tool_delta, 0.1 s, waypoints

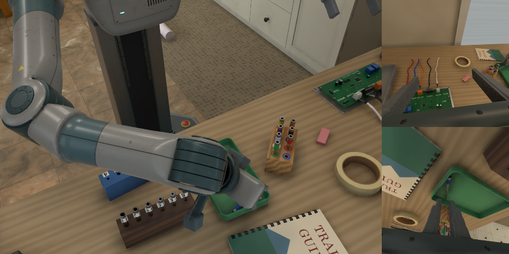R 95 595 402, 39 82 42, -73 0 68, 18. L 376 415 771, 23 54 -81, -90 -19 -39, 128. Camera 650, -3 72 69, 100 4 0

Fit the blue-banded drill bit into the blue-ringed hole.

R511500518501501499500 L500500500500500500500
